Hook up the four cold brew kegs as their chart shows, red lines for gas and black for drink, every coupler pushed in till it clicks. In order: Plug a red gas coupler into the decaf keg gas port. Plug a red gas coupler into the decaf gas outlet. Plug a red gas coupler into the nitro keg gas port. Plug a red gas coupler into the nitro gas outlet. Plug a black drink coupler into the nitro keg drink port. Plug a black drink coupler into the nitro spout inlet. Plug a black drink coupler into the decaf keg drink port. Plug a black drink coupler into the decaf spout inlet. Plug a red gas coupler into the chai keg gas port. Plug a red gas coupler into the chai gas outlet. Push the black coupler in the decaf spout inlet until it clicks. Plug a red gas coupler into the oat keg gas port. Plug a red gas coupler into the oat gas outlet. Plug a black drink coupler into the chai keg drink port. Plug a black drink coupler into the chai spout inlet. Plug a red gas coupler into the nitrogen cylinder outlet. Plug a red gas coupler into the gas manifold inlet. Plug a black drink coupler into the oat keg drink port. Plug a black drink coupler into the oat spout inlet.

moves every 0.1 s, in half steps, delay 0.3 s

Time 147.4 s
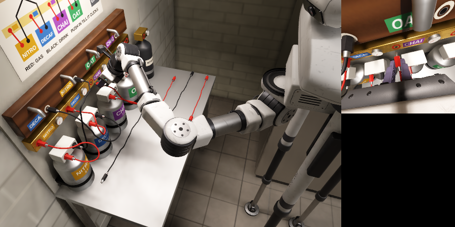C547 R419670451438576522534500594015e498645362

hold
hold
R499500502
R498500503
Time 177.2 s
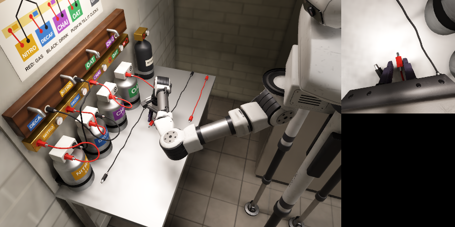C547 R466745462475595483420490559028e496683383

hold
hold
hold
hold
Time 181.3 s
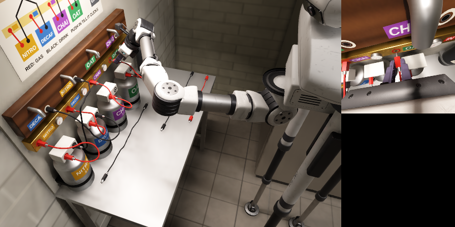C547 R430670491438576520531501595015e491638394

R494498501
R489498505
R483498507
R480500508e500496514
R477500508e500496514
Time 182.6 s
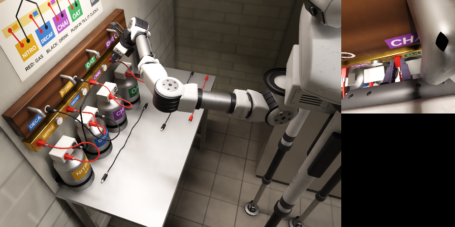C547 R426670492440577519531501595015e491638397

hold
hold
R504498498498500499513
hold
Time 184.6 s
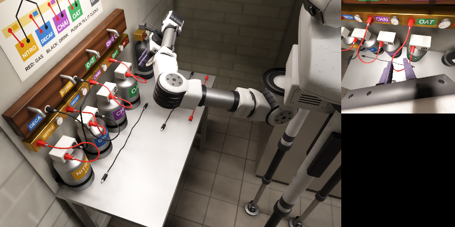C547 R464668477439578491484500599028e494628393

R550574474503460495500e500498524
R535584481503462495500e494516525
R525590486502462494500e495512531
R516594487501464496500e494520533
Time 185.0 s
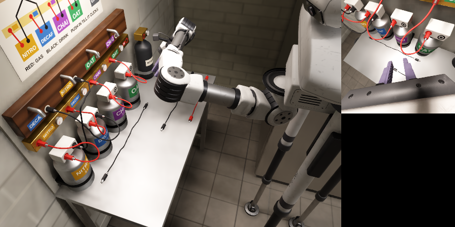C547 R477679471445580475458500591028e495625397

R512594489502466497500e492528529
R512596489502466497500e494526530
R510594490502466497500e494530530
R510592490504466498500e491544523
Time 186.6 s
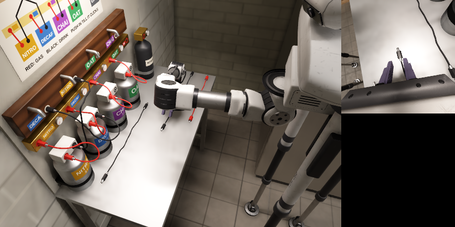C547 R485734464477584450409500541028e491650410

R494518491511496495500
R488536482520492492500
R484548474521490491500
R485550477517492493500
R489546480511496495500e500524466
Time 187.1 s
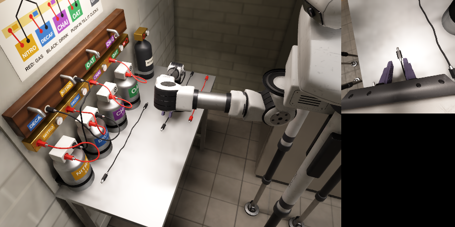C547 R484737462481587455408500539028e490652405

R492536484e497512483
R497520490
hold
hold
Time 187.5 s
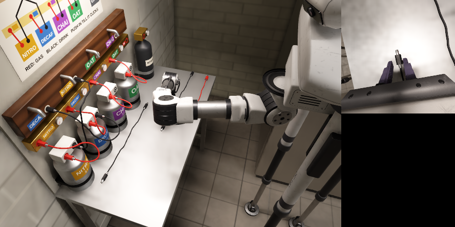C547 R481746458486591462407500536028e490657398

R500498500500500500472
hold
hold
hold
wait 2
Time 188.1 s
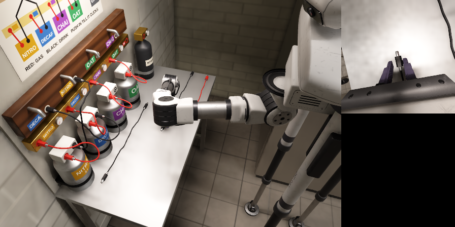C547 R481747458486591462407500536028e490657398

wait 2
R498474499500506500500
R496448495500514500500
R490426493500526500500
R485424494500532500500e504440473
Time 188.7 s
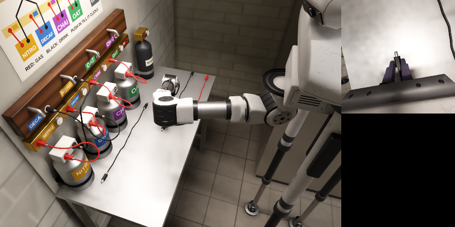C547 R481747458486591462407500536017e490656397

R478430499500538500500
R473438503498538499500
R472446505498540499500
R472444505500540500500
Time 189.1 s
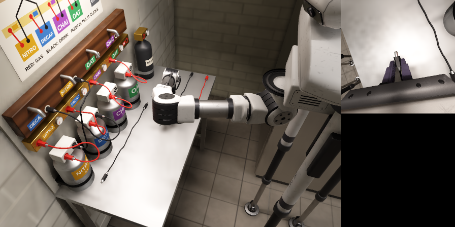C547 R479733457479591466415500552017e490645392

R472446505500540500500
R472446505499538502500e511460478
R469448505499538502500e512460476
R469448505500540500500e513464475
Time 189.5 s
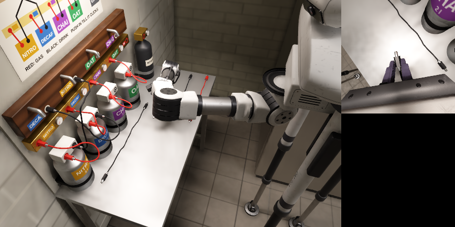C547 R474721458470592473433500574017e492638387

R468450504500540500500
R468452504500540500500
R464456506500540500500
R459460506500538500500
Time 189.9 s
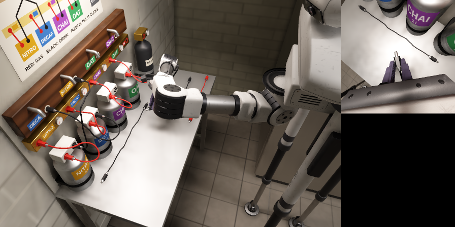C547 R468711459464591482455500589017e494631382

R457462506500538500500
R455466505500540500500e510490475
R451470507499540502500e507494483
R447476506499540502500e505500482
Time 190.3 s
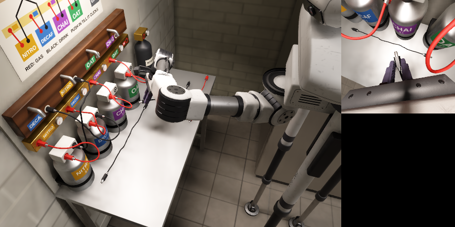C547 R460702460460591492481500598017e496629377

R445480508500540500500
R444480507500538500500
R449482506500534500500
R459486506500528500500
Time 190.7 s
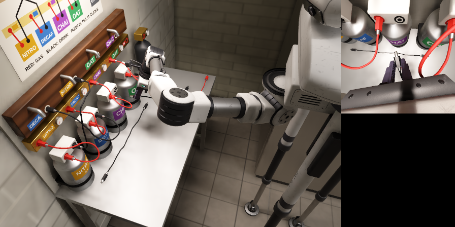C547 R450697461459591503509500600017e497629373

R476492503500518500500
hold
hold
hold
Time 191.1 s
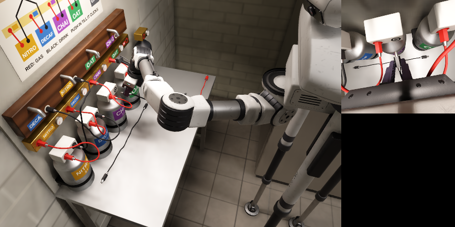C547 R441693462462591512530500595017e497632372

hold
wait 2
R491496509498502499500
R484496516
R481496516
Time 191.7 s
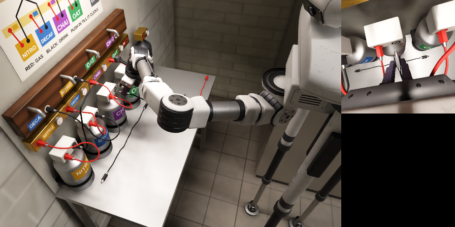C547 R440693462461591513532500595017e497632372

R484500508e497496515
R489500505
hold
hold
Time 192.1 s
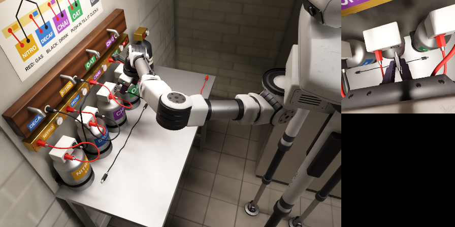C547 R437692465462592513533501595017e496632375

hold
R494498501
R489498502
R482500505
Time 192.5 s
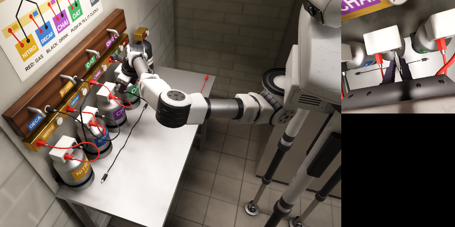C547 R436693465462592513533500595017e496632376

R478500507
R477500506
R477500506
R479500505
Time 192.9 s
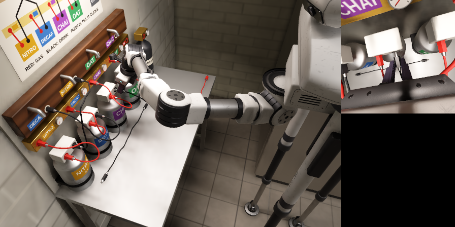C547 R434692466463592513533500594017e495633378

R479500505
hold
R489500502
R496500499
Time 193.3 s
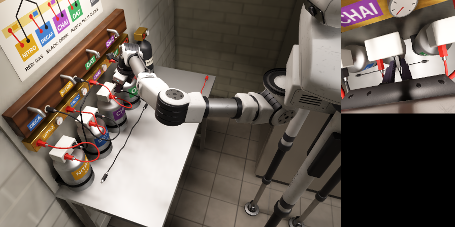C547 R432693467464592512533500594017e494634380

R505500496
hold
hold
R505498496
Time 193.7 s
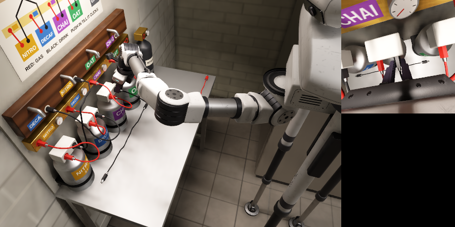C547 R432693467463592513533500594017e494634379

hold
hold
R505498496498500499511
hold
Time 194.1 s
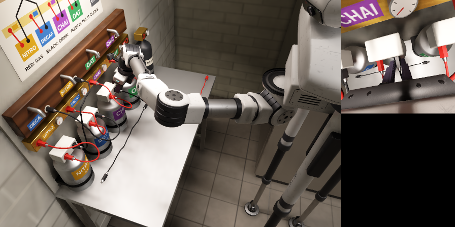C547 R432693467462591513533500594017e495634378

hold
hold
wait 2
R506490499501504498500
R518466495500510500500e510480482
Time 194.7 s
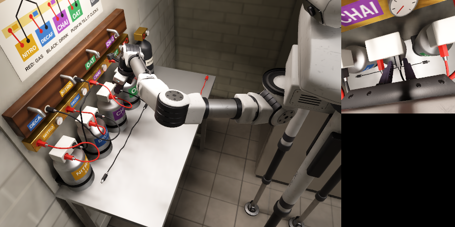C547 R433692466462592513533501594028e495633378

R536450491500518500500e515472472
R553448494500526500500e519472462
R564466499500532500500e518484461
R571490506500536500500e514496463
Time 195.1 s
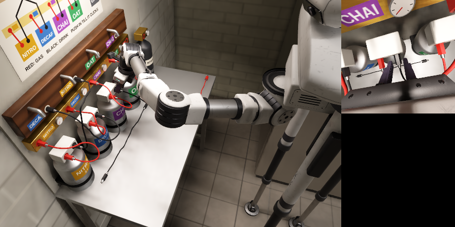C547 R435688466462592515537500593028e496630375

R575510511498540499500e510506468
R578516514500540497500
R577518515501540498500
R576518517500540500500
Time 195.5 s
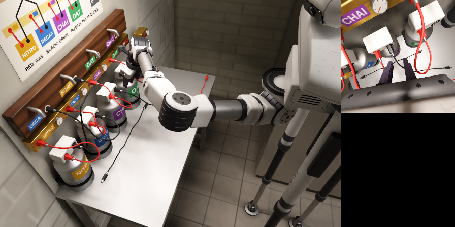C547 R448683466466591523557501582028e499629367

R575520519500540500500e502514487
R573520522498540499500
R570522525500540497500
R569522531501540498500
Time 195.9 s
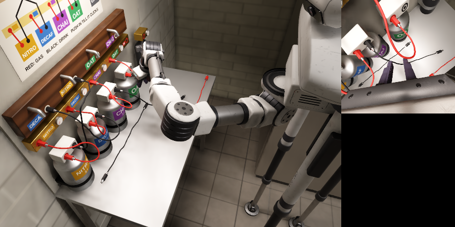C547 R463686469474591531578501563028e500632363

R565524536500540500500
R562526541500540500500e486520524
R559528544500540500500
R554532545500538500500
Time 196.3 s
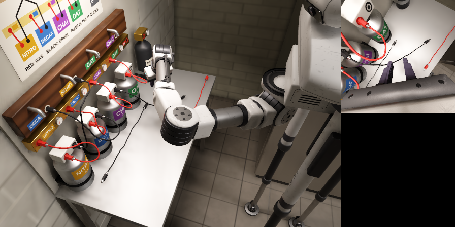C547 R477691474484591537592500540028e499637364

R551534546500540500500
R547540545501540498500
R541544543501540498500e484534540
R534550541500540500500
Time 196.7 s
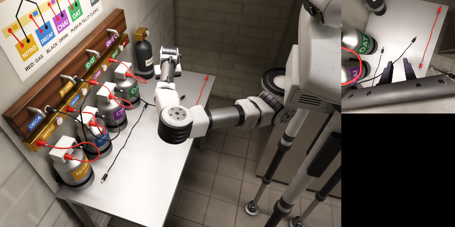C547 R489696483494592540599501513028e495642371

R528554540499540502500
R525560537500538500500
R520564534500538500500
R516568533500540500500e493546541
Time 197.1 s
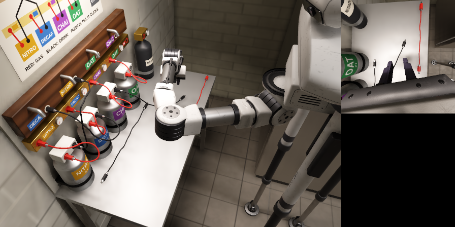C547 R497706492506591540599500485028e492649379

R511570532500540500500e495544545
R510572531500540500500e497544549
R509568529500536500500
R509560526500532500500
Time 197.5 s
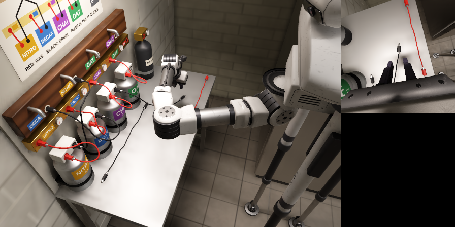C547 R500719499517591537591500459028e490659388

R507542517500522500500
R504520508
hold
hold
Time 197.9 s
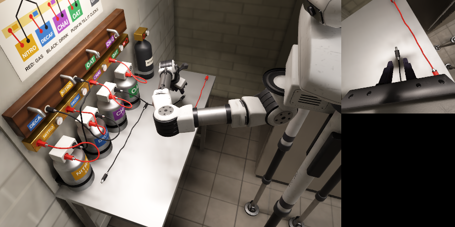C547 R502732504525591532578500438028e491667397

hold
hold
hold
hold
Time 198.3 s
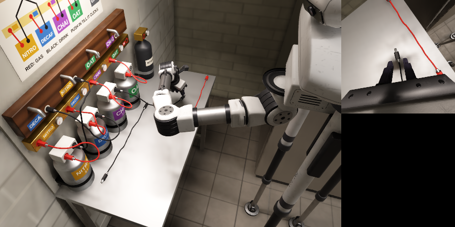C547 R503733505526591531577500436028e491668397

R501522506500496500500
R505542511500492500500
R510554514500492500500e504522512
R508550516500494500500e503516517
R508544513500496500500
R508534510
R505518506
